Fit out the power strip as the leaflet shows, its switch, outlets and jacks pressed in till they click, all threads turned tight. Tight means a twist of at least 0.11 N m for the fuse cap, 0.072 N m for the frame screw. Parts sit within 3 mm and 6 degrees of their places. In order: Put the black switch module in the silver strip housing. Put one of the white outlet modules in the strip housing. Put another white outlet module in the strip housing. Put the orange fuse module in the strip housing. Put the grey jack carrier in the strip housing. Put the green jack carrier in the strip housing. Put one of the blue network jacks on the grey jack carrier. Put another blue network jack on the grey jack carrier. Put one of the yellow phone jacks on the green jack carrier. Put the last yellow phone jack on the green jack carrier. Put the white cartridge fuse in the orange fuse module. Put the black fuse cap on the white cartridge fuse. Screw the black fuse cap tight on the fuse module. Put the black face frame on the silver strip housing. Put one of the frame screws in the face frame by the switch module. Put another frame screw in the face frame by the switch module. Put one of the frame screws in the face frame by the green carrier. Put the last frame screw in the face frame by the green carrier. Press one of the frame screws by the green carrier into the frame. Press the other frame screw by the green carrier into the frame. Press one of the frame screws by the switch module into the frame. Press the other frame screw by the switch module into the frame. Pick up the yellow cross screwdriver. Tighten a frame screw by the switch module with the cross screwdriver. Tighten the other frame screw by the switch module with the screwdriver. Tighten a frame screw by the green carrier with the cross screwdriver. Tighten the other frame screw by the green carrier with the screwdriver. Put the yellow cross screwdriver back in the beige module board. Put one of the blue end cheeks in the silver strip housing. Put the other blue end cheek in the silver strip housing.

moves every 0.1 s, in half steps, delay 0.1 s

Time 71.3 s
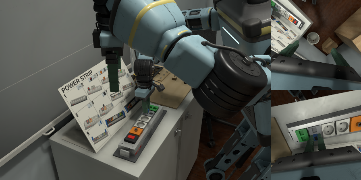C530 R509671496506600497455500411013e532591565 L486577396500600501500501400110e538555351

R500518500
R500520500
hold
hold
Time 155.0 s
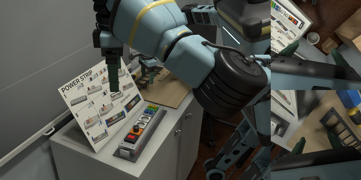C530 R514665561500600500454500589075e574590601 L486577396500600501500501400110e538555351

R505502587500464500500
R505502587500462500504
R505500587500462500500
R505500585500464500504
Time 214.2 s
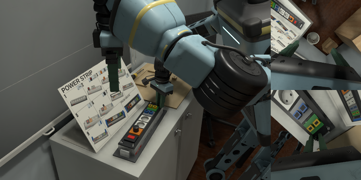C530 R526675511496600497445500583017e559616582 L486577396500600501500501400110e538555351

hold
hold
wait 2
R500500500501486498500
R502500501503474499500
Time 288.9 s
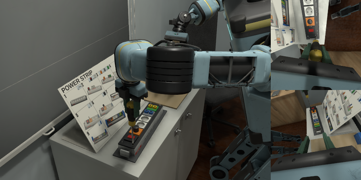C530 R541627547463562431412500547046e631574609 L494638442500600500574500432033e515559372

L501504498498544499500
L501504498498582499500
L501504498498560499500
L501504498501522498500
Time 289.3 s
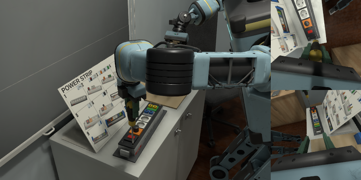C530 R541627547463562431412500547046e631574609 L494638442500600500550500413033e515560372

hold
hold
hold
L500500500498496499500e500492504
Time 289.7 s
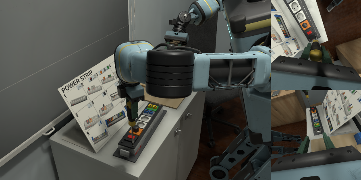C530 R541627547463562431412500547046e631574609 L494638442501600500542500409033e515560372

L500498500498492499500
L500492500498494499500
L501484498500496500500
L500470500500494500500
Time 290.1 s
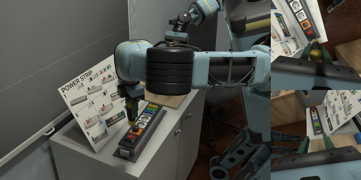C530 R541627547463562431412500547046e631574609 L494638442501600499545499411033e515559372

L493460505500490500500
L468468520500486500500
L448484533500482500500
L448496533500484500500
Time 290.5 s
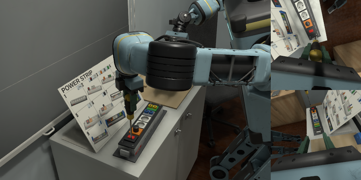C530 R541627547463562431412500547046e631574609 L491631444501600500552499414033e515556374

L462498524500482500500
L481500511502450501500e496492518
L495500502502414501500e502484505
L500498500500398500500
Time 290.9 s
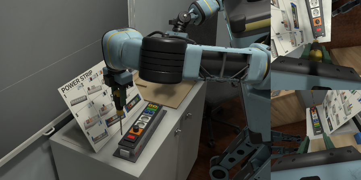C530 R540627547463562431412500547046e631574609 L483630449502600500570499429033e513556381

L499498502500394500500
L500502500500392500500
L500500500500394500500e503486504
L500498500500394500500
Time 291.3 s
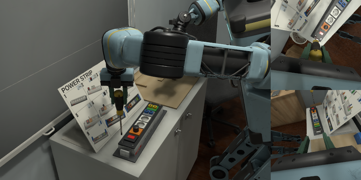C530 R541627547463562431412500547046e631574609 L482630449501600501600499500033e513554381

L500498500500392500500e504482506
L500500500500392500500
L500500500500394500500
L500500500500394500500e504480511
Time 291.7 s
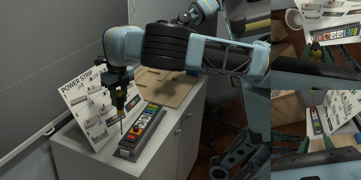C530 R541627547463562431412500547046e631574609 L482630449500600501568499573033e514550382

L500500500498394499500
L500500500498394499500
L501500498500394500500
L501498498500392500500e507474512
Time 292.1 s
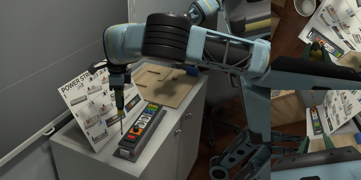C530 R541627547463562431412500547046e631574609 L482630449500600500494500600033e515547385

L500500500500394500500
L500498500500394500500
L500500500500392500500
L500498500500392500500
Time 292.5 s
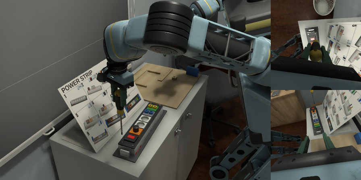C530 R541627547463562431412500547046e631574609 L482630449499600500424500565033e516542388

L500502500498400499500
L500508500498438499500
L500514500500478500500
L500512500e495512493
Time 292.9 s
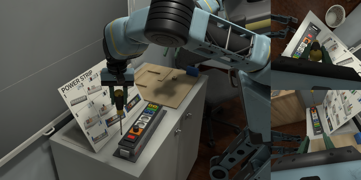C530 R541627547463562431412500547046e631574609 L482631449500600499400500503033e517539391

L500508500e495516491
Le496510494
L500502500
hold
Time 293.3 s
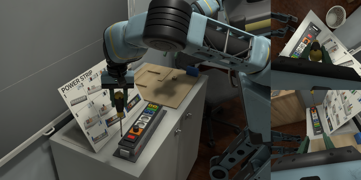C530 R541627547463562431412500547046e631574609 L482633449500600499400500501033e516541390

hold
hold
L502506492
L502510487e498514481
L500512491e495520482
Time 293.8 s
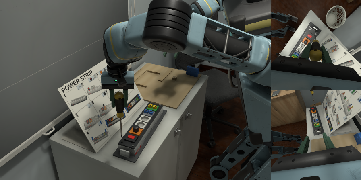C530 R541627547463562431412500547046e631574609 L482634448500600499400500501033e516542389

L500512496e495516491
L500512500e495514496
L500510500e496510498
L500504500e500500500
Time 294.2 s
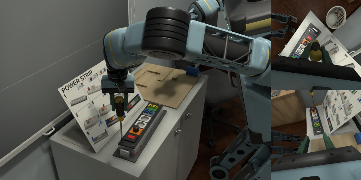C530 R541627547463562431412500547046e631574609 L483636447500600499400500501033e515546387

hold
hold
L500502500
L500506500
hold
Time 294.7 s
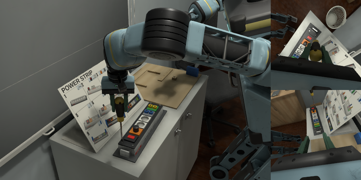C530 R541627547463562431412500547046e631574609 L482637447500600499400500501033e515546387

hold
L500506500500544500500
L500506500500590500500e493534477
L498506499500604500500
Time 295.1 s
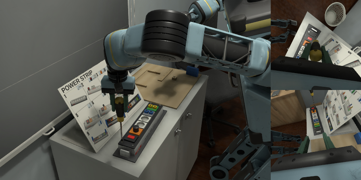C530 R541627547463562431412500547046e631574609 L483637447499600499403500524033e514546387

L499506497501606498500
L500506500500606500500
L500504500500608500500
L500504500500606500500
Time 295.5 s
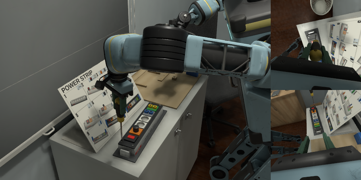C530 R541627547463562431412500547046e631574609 L482637447499600500450500586033e513553383

L500504500500606500500
L500504500500608500500e498512495
L500504500500608500500
L500504500500606500500
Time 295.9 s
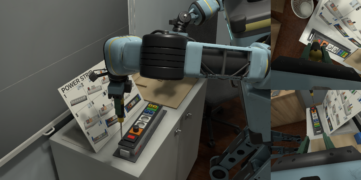C530 R541627547463562431412500547046e631574609 L482637447499600501527500596033e513556381

L500504500500606500500e499514493
L500504500500606500500
L501504498500608500500e499508497
L501504498500606500500
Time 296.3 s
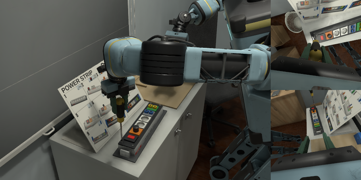C530 R541627547463562431412500547046e631574609 L482637447500600501588500547033e513559380

L501504498500606500500
L501504498500608500500
L501504498500606500500e498508499
L500504500499606502500
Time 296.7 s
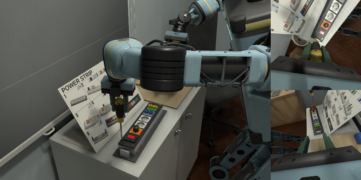C530 R541627547463562431412500547046e631574609 L483637447501600502595500469033e513561379

L500504500499606502500
L500504500500606500500
L499504497500608500500e499506502
L499504497500606500500
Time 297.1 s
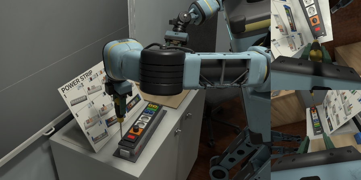C530 R541627547463562431412500547046e631574609 L483637447501600501544500410033e512563379

L500504500499606502500
L500504500499606502500
L498504499500606500500e499502502
L498504499500606500500
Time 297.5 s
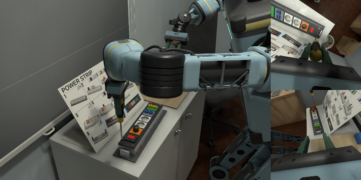C530 R541627547463562431412500547046e631574609 L483637447501600500466500406033e512564378

L498504499500598500500
L500504500500560500500
L500504500500520500500
hold
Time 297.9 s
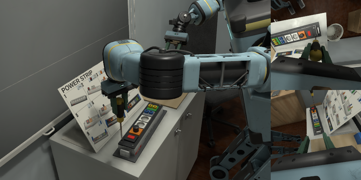C530 R541627547463562431412500547046e631574609 L483637447501600499421500439033e512565378

hold
L500500500
L500494500500492500500
L500492500500456500500
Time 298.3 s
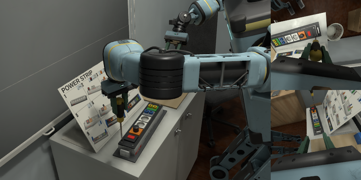C530 R541627547463562431412500547046e631574609 L483637447501600499421500439033e512565378

L502494501500416500500
L502498501500398500500e502488501
L500500500500394500500
L500498500502396501500
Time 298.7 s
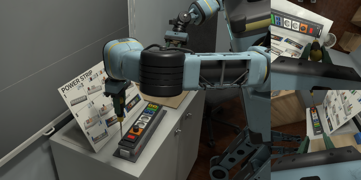C530 R541627547463562431412500547046e631574609 L483636447501600499471500404033e512563379

L500500500502396501500
L500500500500396500500e500488504
L500500500501396498500
L499498502500396500500
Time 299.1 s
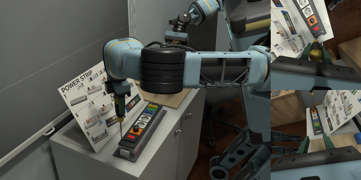C530 R541627547463562431412500547046e631574609 L483637447501600500548500412033e513562379

L499500502500394500500
L499500502500396500500e501488503
L500500500502394501500
L500498500502394501500
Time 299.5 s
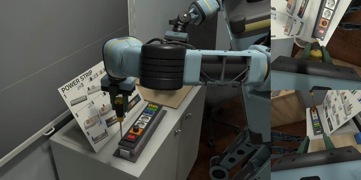C530 R541627547463562431412500547046e631574609 L483637447500600501596500473033e513560379

L500498500500394500500e502486505
L500500500501394498500
L499500502500394500500
L498502499500394500500
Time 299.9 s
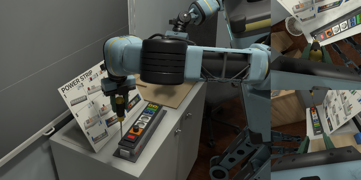C530 R541627547463562431412500547046e631574609 L483636447500600502586500551033e513558379

L498500499500394500500e502486505
L501500498500396500500
L500498500500396500500
L500500500500394500500e503482508
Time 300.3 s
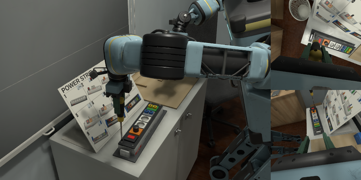C530 R541627547463562431412500547046e631574609 L482636447499600500523500597033e513555381

L500500500500396500500
L500498500500396500500
L501500498501402498500
L501506498500440500500
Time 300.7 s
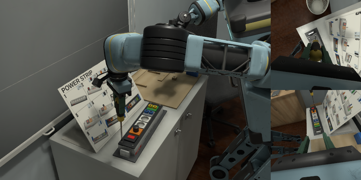C530 R541627547463562431412500547046e631574609 L482636447499600500447500585033e514552383

L500512500500486500500
L499508502500542500500
L500504500500584500500e498510495
L500504500500604500500
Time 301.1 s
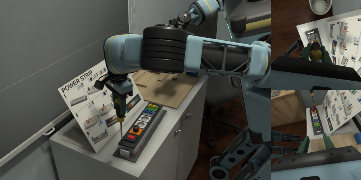C530 R541627547463562431412500547046e631574609 L482637447499600500451500587033e513553383

L500504500500608500500
L500504500500608500500e499512493
L500504500500610500500
L502504501500610500500
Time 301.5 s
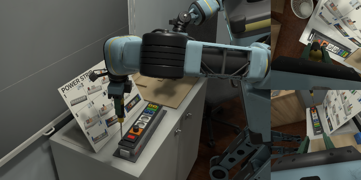C530 R541627547463562431412500547046e631574609 L482637447499600501529500596033e513555381

L503504499500608500500
L501504498500608500500e499508497
L501504498500608500500
L501504498500608500500
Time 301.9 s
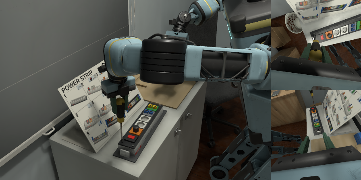C530 R541627547463562431412500547046e631574609 L483638447499600501589500545033e513558380

L501504498498610499500
L500504500498610499500
L501504498500610500500e498508499
L501504498500610500500
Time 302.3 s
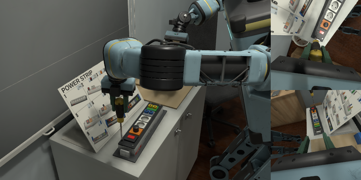C530 R541627547463562431412500547046e631574609 L483638447500600501594500466033e513561379

L501504498500608500500
L501504498500608500500
L501504498500610500500e500506500
L501504498500608500500
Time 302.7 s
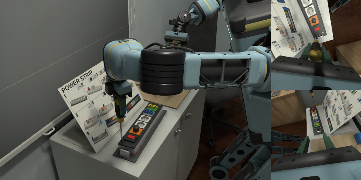C530 R541627547463562431412500547046e631574609 L483638447501600501539500408033e512563378

L500504500498608499500
L500504500498608499500
L498504499500608500500e498506499
L499504497500608500500
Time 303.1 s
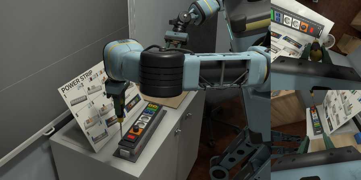C530 R541627547463562431412500547046e631574609 L483638447501600499460500408033e512564379

L501504498500602500500
L500504500500564500500
hold
hold
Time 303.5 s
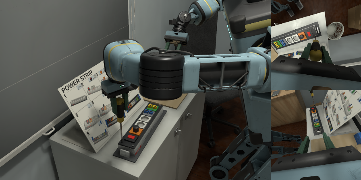C530 R541627547463562431412500547046e631574609 L483638447500600499416500446033e512565378

hold
L500500500
L500494500500494500500
L500492500500456500500e503488499
L500494500500416500500e502486501
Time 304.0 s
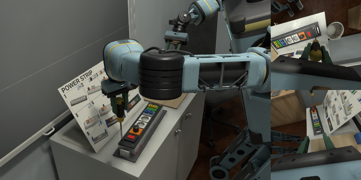C530 R540627547463562431412500547046e631574609 L483637447500600499420500440033e512565378

L502498501500398500500
L502500501503394499500
L500498500502396501500e503492499
L500500500500394500500
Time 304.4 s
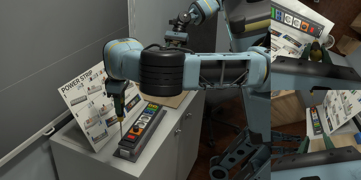C530 R541627547463562431412500547046e631574609 L483637447501600500483500401033e512563378

L499500502500394500500
L500502500501396498500e500494500
L500498500503394499500
L500498500500396500500
